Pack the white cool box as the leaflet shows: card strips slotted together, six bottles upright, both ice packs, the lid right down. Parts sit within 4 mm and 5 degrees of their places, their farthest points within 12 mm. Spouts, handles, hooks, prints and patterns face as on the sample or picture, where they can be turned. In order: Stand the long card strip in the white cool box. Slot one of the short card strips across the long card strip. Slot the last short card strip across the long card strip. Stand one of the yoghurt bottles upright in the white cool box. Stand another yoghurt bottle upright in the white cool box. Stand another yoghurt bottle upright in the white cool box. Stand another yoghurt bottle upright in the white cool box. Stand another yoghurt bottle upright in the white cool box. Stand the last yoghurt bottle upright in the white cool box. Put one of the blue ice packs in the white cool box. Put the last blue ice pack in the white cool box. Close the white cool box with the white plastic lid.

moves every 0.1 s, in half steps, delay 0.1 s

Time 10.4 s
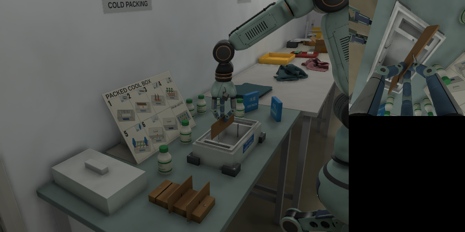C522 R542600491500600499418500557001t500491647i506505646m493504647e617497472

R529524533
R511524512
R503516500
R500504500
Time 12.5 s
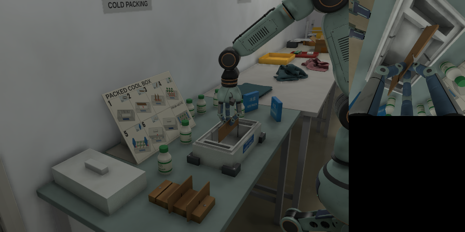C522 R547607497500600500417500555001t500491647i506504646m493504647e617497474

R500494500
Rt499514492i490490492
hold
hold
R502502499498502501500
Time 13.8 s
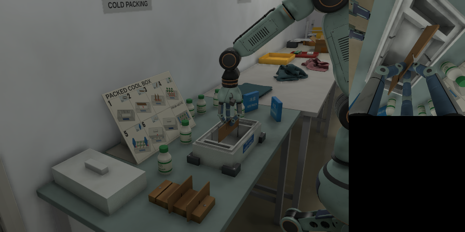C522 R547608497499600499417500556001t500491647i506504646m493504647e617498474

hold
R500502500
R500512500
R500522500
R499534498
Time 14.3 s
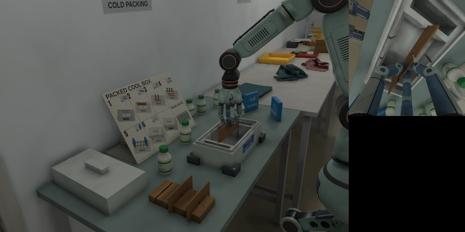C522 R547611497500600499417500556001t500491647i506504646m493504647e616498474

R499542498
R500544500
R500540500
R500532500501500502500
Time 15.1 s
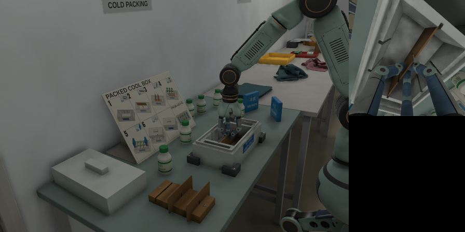C522 R547623497499600500417499556001t500491647i506504646m493504647e609501477

R500502500
Rt499511495i493492495m506493496
Rt500504498i498497498m502498498
R500500500t500499500i501500500m499500500
Rt500497500i503501500m497501500
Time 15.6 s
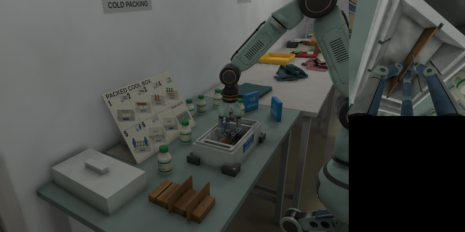C522 R547623497499600500417499556002t500490647i507505647m493505647e609501477

R500498500t500495500i504502500m495502500
R500488500t500493499i508504500m492504500
R499476498i507503500
R498456494t500498500m497502500
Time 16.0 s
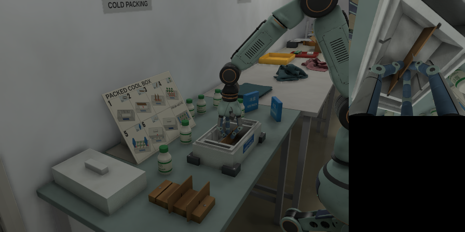C522 R547620497499600500417499556017t500482646i513508646m486508647e611500476

R494442485i502500500
R479450455t500501500
R464470425
R458486409
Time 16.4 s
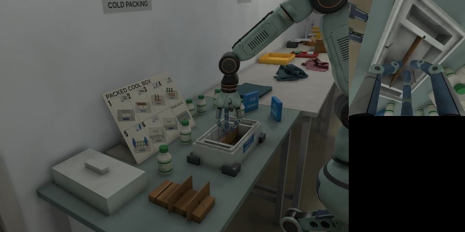C522 R544611490499600500417499556019t500483647i515508646m485509647e615498474

R457492402
R457498402
R456500403
R456502403499502498500
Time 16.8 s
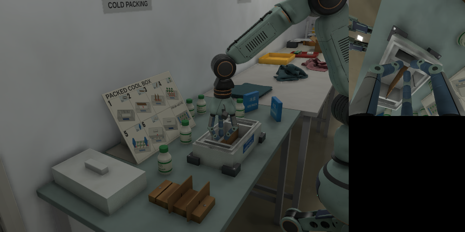C522 R535609468499600500417499556018t500483646i515508646m485509647e611499470

R456502403
R456500401
R456500403
R456502403
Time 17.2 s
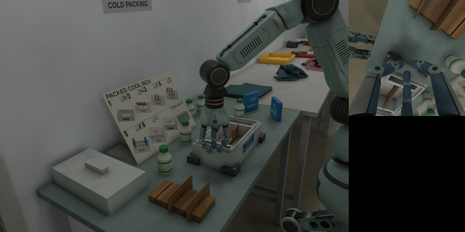C522 R525609444500600500418500557018t500483646i515508646m485509647e599504462

R455502402
R455504402
R456508403
R459512411
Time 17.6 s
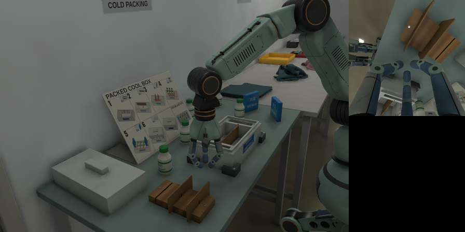C522 R516610425501600500418500557018t500483646i515508646m485509647e591509455

R466516423
R479520451
R491520477
R495512494
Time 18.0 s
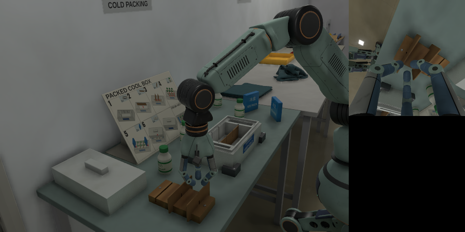C522 R510614411501600500418500557018t500483646i515508646m485509647e583517446

R499504498
hold
hold
R500508500
R499518498
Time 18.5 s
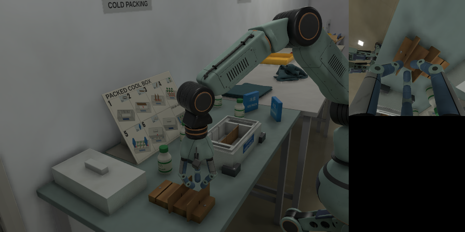C522 R510615410500600500418500557018t500483646i515508646m485509647e582518446

R499530498500502500500
R498538501
R498534501
R500524500
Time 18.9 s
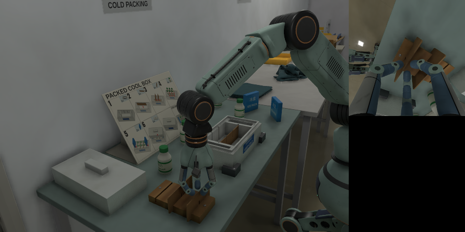C522 R510622410500600500418500557018t500483646i515508646m485509647e580520445

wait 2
R500500500
hold
Rt500505500i496498500m504497500
hold
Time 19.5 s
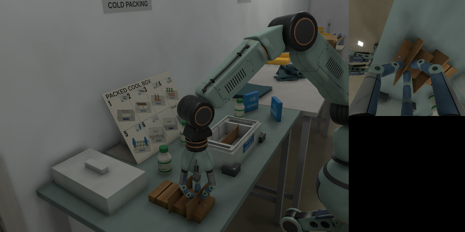C522 R510624410500600500418500557018t500483646i515508646m485509647e579520445

Rt500505500i496498500m504497500
Rt500505500i496498500m505497500
Rt500505500i496498500m505497500
Rt500499500i496498500m501500500
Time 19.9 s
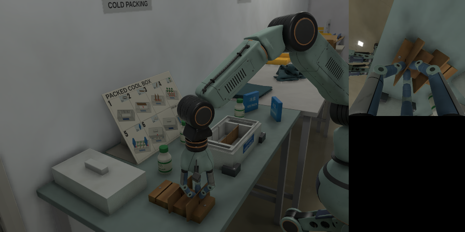C522 R510624410500600500418500557008t500489647i511506647m489506647e579520445

Rt500499499i495497499
Ri494496499
Rt500504498i497498498m505497497
Rt500509497i493496496m510494495
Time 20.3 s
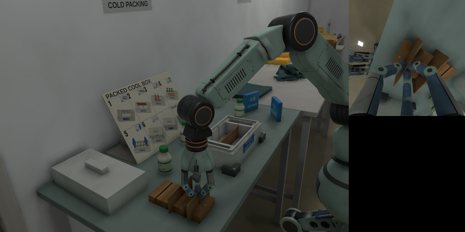C522 R510624410500600500418500557006t500488647i508505647m490506647e579520445

Rt500513494i489493492m514492492
Ri488492491m512492492
R500498500
R500488500
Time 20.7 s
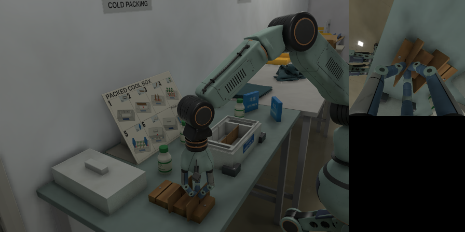C522 R510624410500600500418500557001t500490646i506504646m494505646e579520445

R500474500m511492493
R501454504500506500500
R503440508500514500500
R510438520500524500500
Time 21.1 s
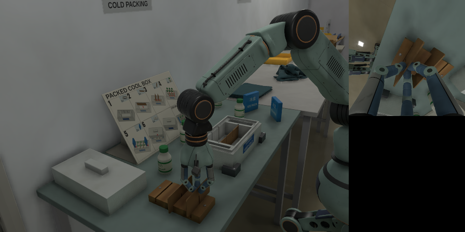C522 R510618411500600500419500559001t500490646i506504646m494505646e581518446

R516442535500534500500i489491493m510491493
R524454552500538500500
R531464562500536500500
R533474568500536500500
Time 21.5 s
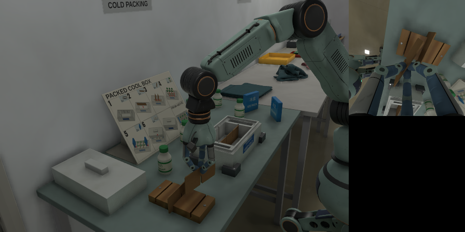C522 R514605420500600500437500578001t500490646i507504646m494504646e591510453

R535480574502536499500
R538486581500536497500
R540490585499536498500
R541494586500536500500
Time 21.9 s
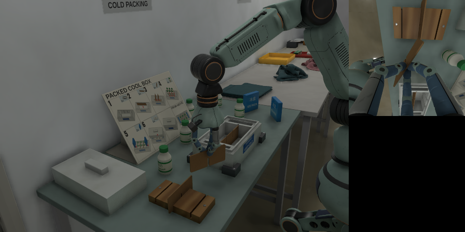C522 R520601434500600499457501590001t500490646i506504646m494504646e598505459

R543494588502536499500
R543494588502536499500i490490493m510490493
R541496586502536499500
R541496589502536499500
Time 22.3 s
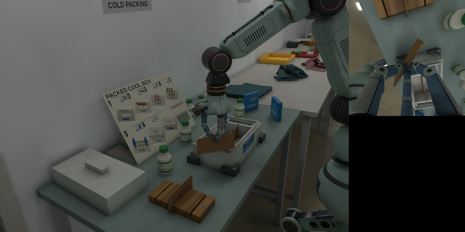C522 R529600453500600499483501599001t500490646i507504646m494504646e608500466

R542494591502536499500
R541494586502536499500
R543496588502536499500
R540498587502536499500
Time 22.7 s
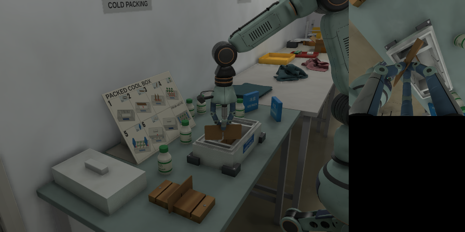C522 R538599473500600499511501599001t500490646i507504646m494504646e617497470

R540498587502536499500
R538502581502536499500
R536504578503536500500
R531510569502534499500
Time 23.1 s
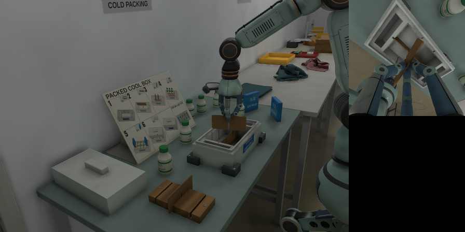C522 R547598492500600499537501593001t500490646i507504646m494504646e622496472

R526516553502528499500
R515522531502518499500i491491492m509490493
R504522509
R500514500500502500500
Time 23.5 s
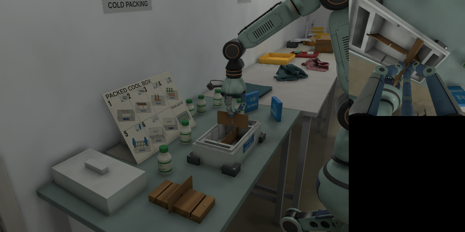C522 R552602504500600499556501583001t500490646i507503646m494504646e622496473

R500504500
hold
hold
R499502498
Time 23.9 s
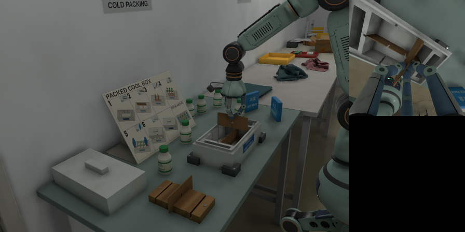C522 R552604504500600499557501582001t500490646i507503646m494504646e621496473

R500504497498502501500
R502506499497502502500
R502506499496502501500i492491494m508490493
R502506499
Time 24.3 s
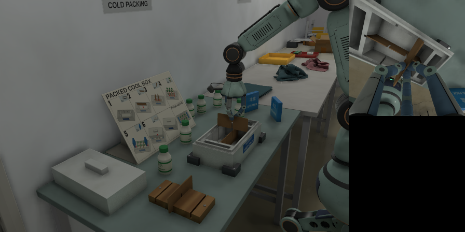C522 R553605504499600498558502582001t500490646i507503646m494504646e621496473

R500508500
R500508500
R500508500
hold
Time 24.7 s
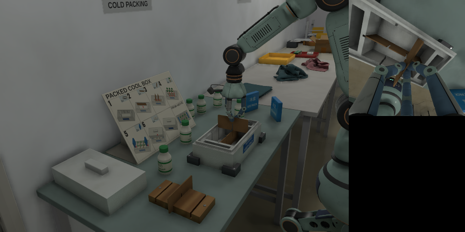C522 R553606504499600497558503581001t500489646i507503646m494503646e620497474

hold
hold
R500510500500500503500
R500522500
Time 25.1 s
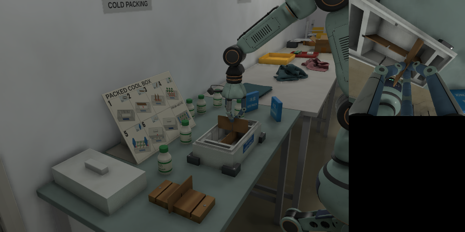C522 R553607504499600497558503581001t500489646i507503646m494503646e620497474

R502532499
R502538499500500503500
R500534500
R500524500
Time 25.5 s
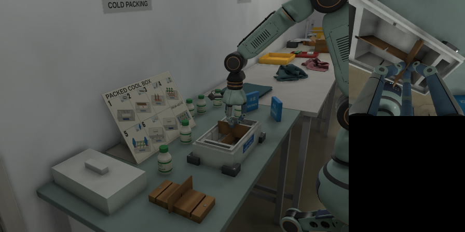C522 R553614503497600496558505581001t500489646i507503646m494503645e617498476

R500514500t501512494i492491494m507489494
hold
hold
hold
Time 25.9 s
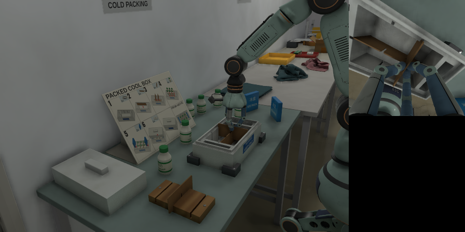C522 R553616503497600497558504581001t500489647i507503646m494503646e616498476

Rt500506497i496495497m504495497
Rt500501500i499500500m501500500
Rt500498500i502501500m498501500
R500500500t500496500i504502500m496502500
Rt500495500i506503500m494503500
Rt500496499i506503500m493503500
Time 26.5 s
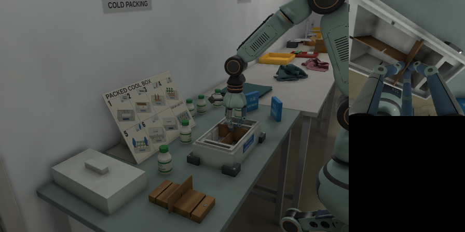C522 R553616503497600497558504581005t500486647i509505646m492505646e616498476

Rt500499500m496502501
hold
R500498500t500501500i500501501
hold
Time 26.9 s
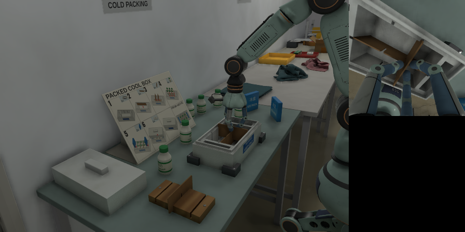C522 R553616503497600497558504581016t500483647i514508646m486508647e616498476

R500492500
R500484500
R500478500
R500474500
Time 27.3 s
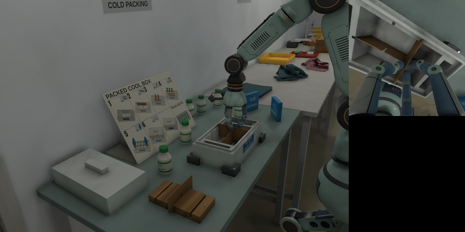C522 R553614503497600497558504581016t500484647i514508647m486508647e617498476

R495478496502500499500
R489490488504500495500
R486502485505500494500
R494512492
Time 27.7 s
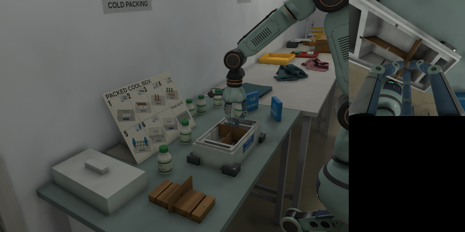C522 R551610502499600499558502582016t500484647i514508647m486508647e618497475

R499520498
R501526502
R500528500
R500526500
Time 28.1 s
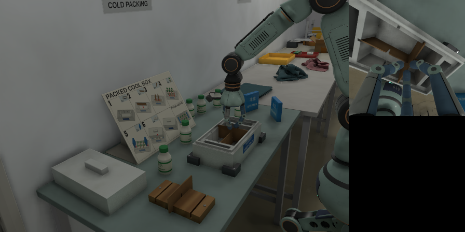C522 R551614501500600499558500582015t500484647i513508647m487508647e616498475

R500516500i501500500
R500508500m499501500
Ri501500500
hold
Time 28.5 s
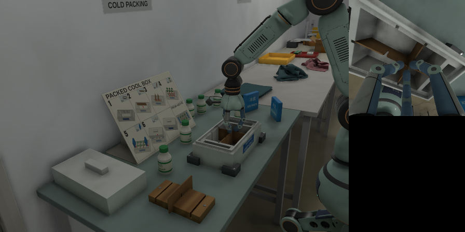C522 R551617501500600500558500582015t500484646i513508646m486508646e614499476

Ri502500500
R502496499t500498500i503501500m498502500
R502484499t500497501m498502501
R494470492500492500500t500498500i501500500m499501500
R485464479500482500500t500500501
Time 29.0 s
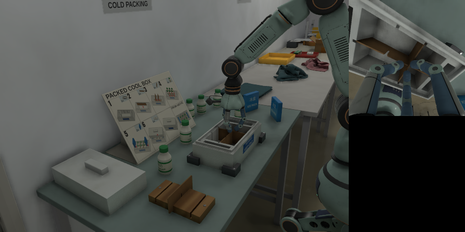C522 R551615501500600499558500582019t500483646i515509646m485509646e615499476

R474470462500472500500t500501500m500499500
R462480446500464500500
R455488436500462500500
R452494431500460500500
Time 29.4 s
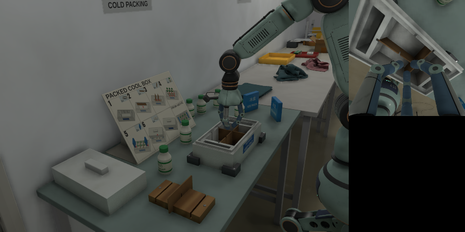C522 R546609493500600500541500591019t500483647i515508646m485509647e616498474

R451496427498460501500
R450498425498462501500
R450500425500462500500
R450502425500462500500
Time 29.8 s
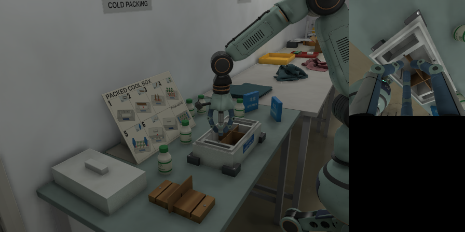C522 R534608476500600500509500600018t500483647i515508646m485508647e608501471

R447502425498462501500
R448502426498462501500
R450502425498462501500
R448500424498462501500
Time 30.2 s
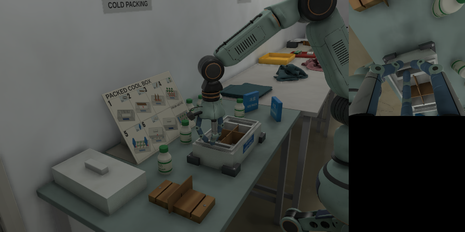C522 R524609461500600500484500599018t500483647i515508646m485508647e601504467

R448500424498462501500
R449502428498462501500
R448502426500462500500
R450504425500462500500
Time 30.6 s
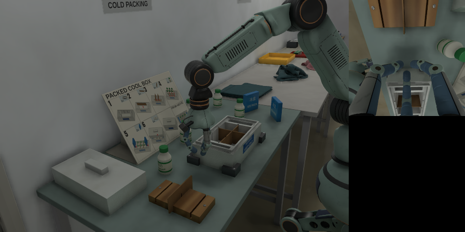C522 R514609444500600500456500590018t500483647i515508646m485508647e591509461

R452506428498462501500
R453508430498462501500
R455510436500464500500
R460516443500464500500
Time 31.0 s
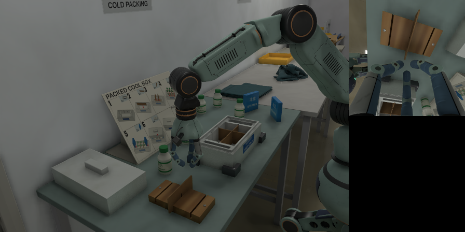C522 R503610428500600500432500573018t500483647i515508646m485508647e581517453

R472518459498472501500
R487518480498484501500
R494514492498492501500
hold
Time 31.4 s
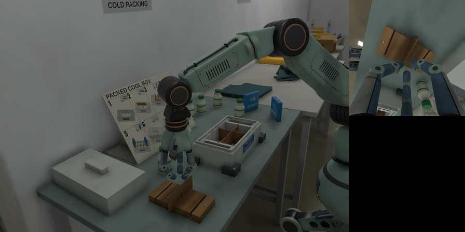C522 R497614419500600500418500557018t500483647i515508646m485508647e575524447

hold
R501500502500500500500
hold
R500504500
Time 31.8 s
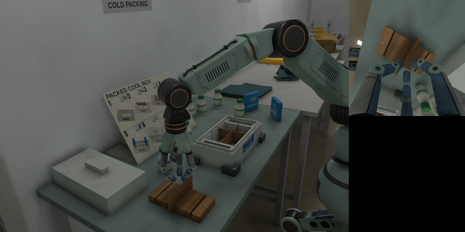C522 R497614419500600500418501557018t500483647i515508646m485508647e575524447

R500512500
R501524502
R501536502
R500536500
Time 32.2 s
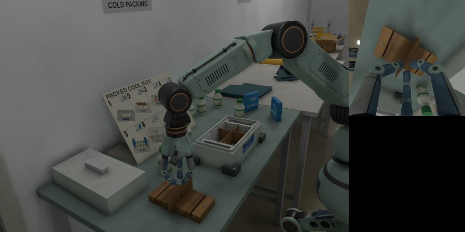C522 R497618419500600500418501557018t500483647i515508646m485508647e574525447

R500528500
R502518499
hold
R500502500
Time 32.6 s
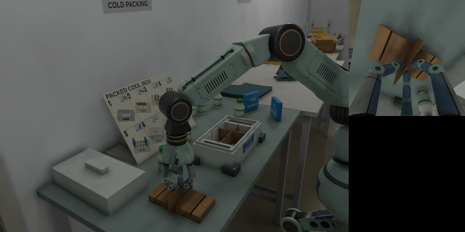C522 R497624419500600500418501557018t500483647i515508646m485508647e573527447

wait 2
Rt500505500i496499501m505498500
hold
Rt500505500i496498500m505498500
Rt500505500i495497500m505497500
